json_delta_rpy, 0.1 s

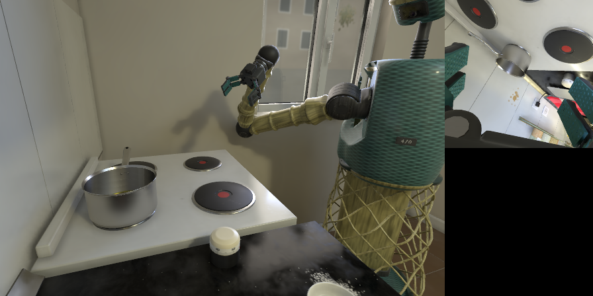R 399 -586 277, 70 -29 -66, 17 96 -24, 112. Camera 1214 -228 361, -85 -43 -31, -46 89 1

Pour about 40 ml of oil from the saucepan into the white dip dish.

{"arm": {"position": {"x": 3.2, "y": -0.7, "z": -0.3}, "rotation": {"roll": 0.0, "pitch": 0.6, "yaw": 0.7}}}
